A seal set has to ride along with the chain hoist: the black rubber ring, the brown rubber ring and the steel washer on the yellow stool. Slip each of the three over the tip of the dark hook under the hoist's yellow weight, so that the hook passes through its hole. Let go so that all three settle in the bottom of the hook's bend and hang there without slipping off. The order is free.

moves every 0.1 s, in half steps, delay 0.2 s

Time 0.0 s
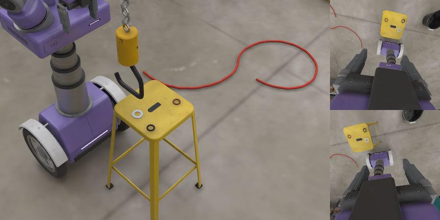C548 R439701519500600500431500428094e378650563 L504691584500600500431500428094e458652639

hold
R500506500 L500504500
R500518500e500518500 L500518500e500518500
R500534500e500536500 L500534500e500536500
R500546500e500544500 L500546500e500544500
R500552500e498542499 L500552500e500540504
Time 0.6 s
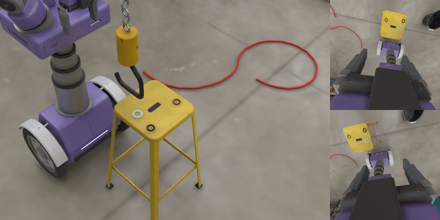C548 R439707519500600500431500428094e378654563 L504697584500600500431500428094e458656640

R500546500e500540500 L500548500e499540502
R500540500e500540500 L500540500e500540500
R500538500e500540500 L500538500e500540500
R500534500e500540500 L500534500e501540498
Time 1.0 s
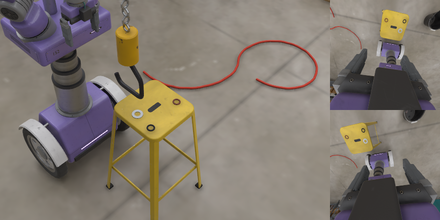C548 R439716519500600500431500428094e378663563 L504706584500600500431500428094e457665640

R500524500e502538501 L500522500e500538496
L500510500
hold
hold
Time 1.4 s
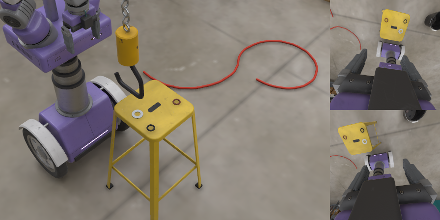C548 R439721519500600500431500428094e378670563 L504711584500600500431500428094e458672639

hold
L500500500
R503504502500500500462
R510516508500498500500
R522532514499496497500
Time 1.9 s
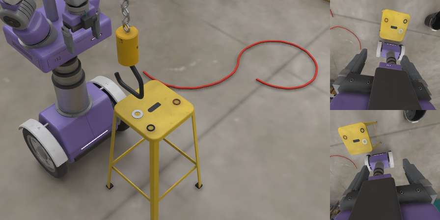C548 R439721519500600500431500428094e378670563 L504711584500600500431500428094e457672639

R536550522497494496500
R547566531497494496500
R554576535496492495500
R558580537497490494500
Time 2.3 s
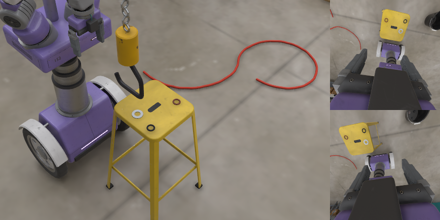C548 R445730523502600499433500426075e381670563 L504711584500600500431500428094e457672639

R558580537498490495500
R558580537498492495500
R557580538497492494500
R557580538497490494500
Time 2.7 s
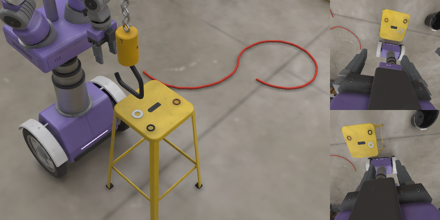C548 R457748531505600497439501421056e389673563 L504711584500600500431500428094e457672639

R557580538497490494500
R556582536497492494500
R556580536497492494500
R558580537497490494500
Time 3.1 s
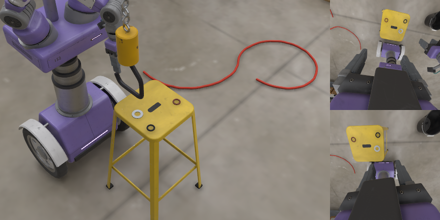C548 R472768540510599495445501417056e401678564 L504711584500600500431500428094e457672639

R558580539497490494500
R558580537497492494500
R558580537496492495500
R558580537497490496500
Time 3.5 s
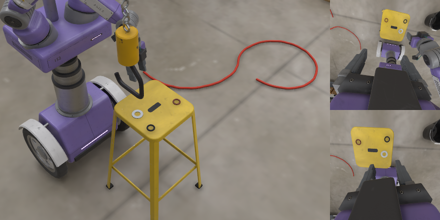C548 R483784548514599494450502413056e414688566 L504711584500600500431500428094e457672639

R558580537498490495500
R558580537497492494500
R558580539497492494500
R559578537497492494500
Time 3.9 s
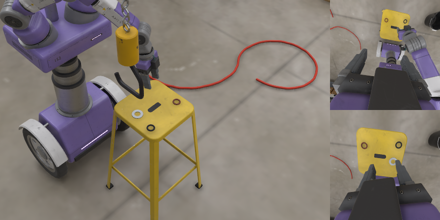C548 R496802556517598493456501410056e428701571 L504711584500600500431500428094e457672639

R559578537497490494500
R558578537497490494500
R556576536497492494500
R552568534497492494500
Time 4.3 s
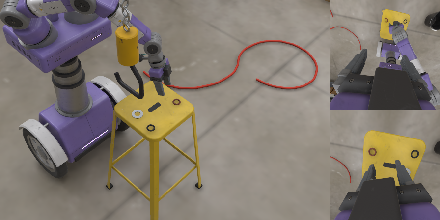C548 R509820564522597492463501407056e438720576 L504711584500600500431500428094e457672639

R541552525498494495500
R528534516499496497500
R513516505
hold
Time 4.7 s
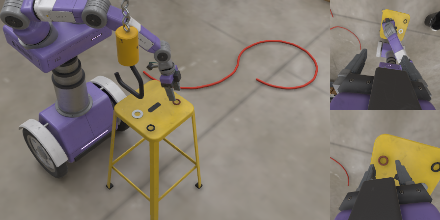C548 R519834571525596491467500405056e442736581 L504711584500600500431500428094e457672639

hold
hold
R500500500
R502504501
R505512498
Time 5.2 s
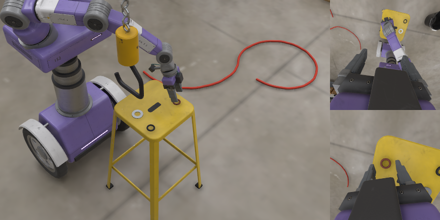C548 R520835571526596491468500405056e442737581 L504711584500600500431500428094e457672639

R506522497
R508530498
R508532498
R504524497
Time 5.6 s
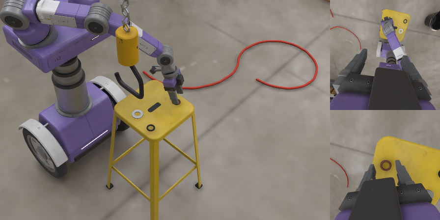C548 R521839571526596492468500405056e442744581 L504711584500600500431500428094e457672639

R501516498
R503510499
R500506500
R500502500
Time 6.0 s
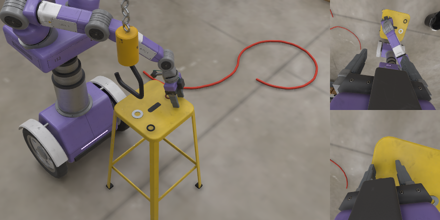C548 R522843570526596492468500405056e442750581 L504711584500600500431500428094e457672639

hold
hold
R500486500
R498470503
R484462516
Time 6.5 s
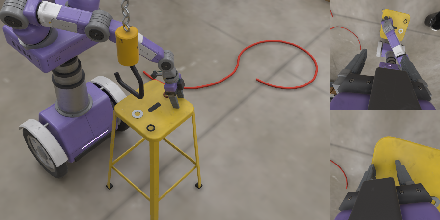C548 R521843570526596492468500405056e442748581 L504711584500600500431500428094e457672639

R466464532
R454474541
R451490544
R462498536500500500500
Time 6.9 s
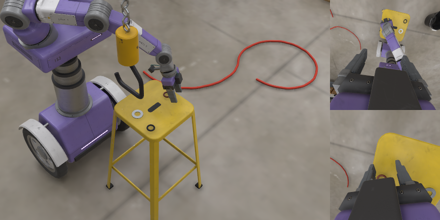C548 R517835575526596491468500405056e442731584 L504711584500600500431500428094e457672639

R477500521
R489500508
hold
R500500500
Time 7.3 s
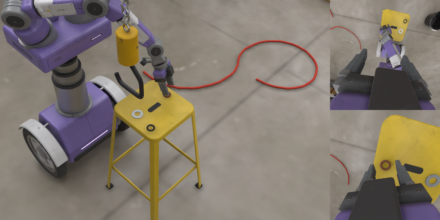C548 R509835582527596491468500405056e441725588 L504711584500600500431500428094e457672639

hold
hold
hold
R503512499
R505522498
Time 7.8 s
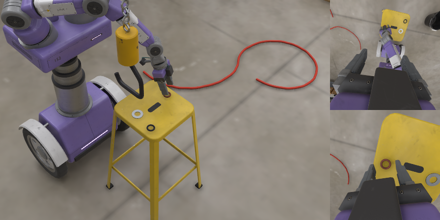C548 R510835582526596491468500405056e441725588 L504711584500600500431500428094e457672639

R507528499
R507530499
R504526500
R503518499
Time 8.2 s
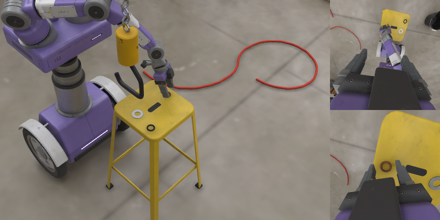C548 R511841582526596491468500405056e442732588 L504711584500600500431500428094e457672639

R500512500
R500506500
hold
hold
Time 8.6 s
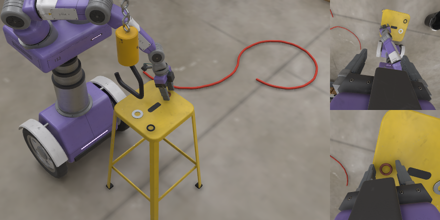C548 R511844582526596491468500405056e442734588 L504711584500600500431500428094e457672639

R500500500500500500476
hold
hold
hold
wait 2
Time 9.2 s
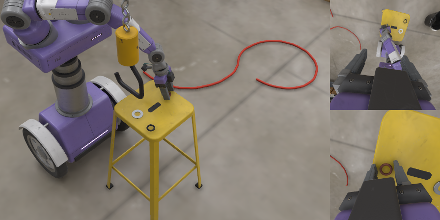C548 R511844582526596491468500405035e442734588 L504711584500600500431500428094e457672639

hold
hold
R500492500
R498478499
R497462501
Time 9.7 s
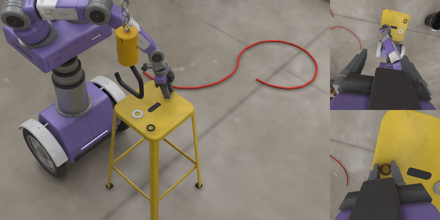C548 R511843582526596491468500405033e442734588 L504711584500600500431500428094e457672639

R497452501
R499460502
R499482502
hold
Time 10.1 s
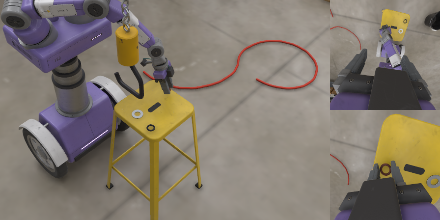C548 R511834582527596491468500405033e441726588 L504711584500600500431500428094e457672639

R501500498
hold
hold
R493480492498502499500
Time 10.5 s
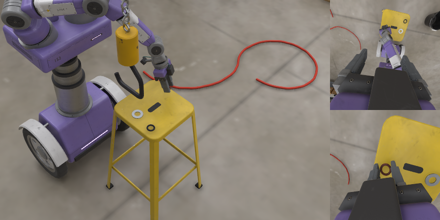C548 R510834582526596491468500405033e441725588 L504711584500600500431500428094e457672639

R485460478496504495500
R476440466496504491500
R470428456494506490500
R466422449494508490500
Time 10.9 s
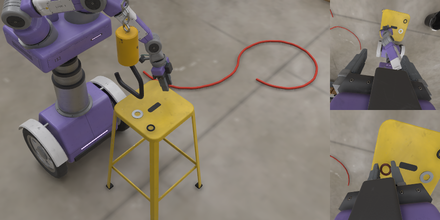C548 R506823576531594488465499406033e438716588 L504711584500600500431500428094e457672639

R463422447494508490500
R460422444492508489500
R459424443491508491500
R460426444493508492500
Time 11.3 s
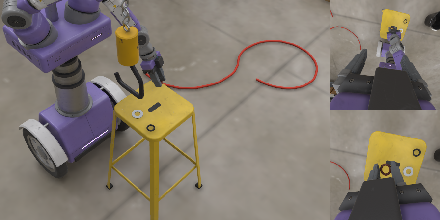C548 R498806564538591481460498409033e429698587 L504711584500600500431500428094e457672639

R461426442494506490500
R461424442492506489500
R460424444492508489500
R460424444494508490500
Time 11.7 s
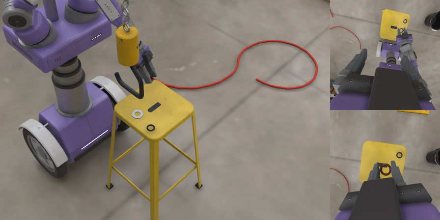C548 R490791553543587475455497411033e418685586 L504711584500600500431500428094e457672639

R461424442494508490500
R461426442491508491500
R460426444491508491500
R460424444494508490500
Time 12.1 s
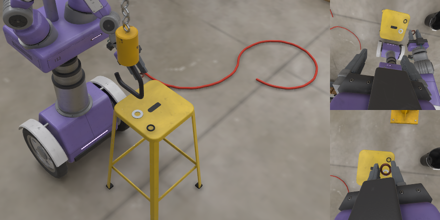C548 R480772539549581467449496414033e405674584 L504711584500600500431500428094e457672639

R460424441494508490500
R460424441492508489500
R460426444492508489500
R462424445492508489500
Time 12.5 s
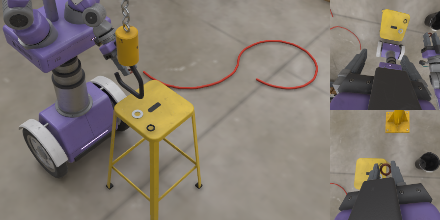C548 R471755526553575460444496417033e390668582 L504711584500600500431500428094e457672639

R461424442492508489500
R461424442494508490500
R464422441494508490500
R471422441492508489500
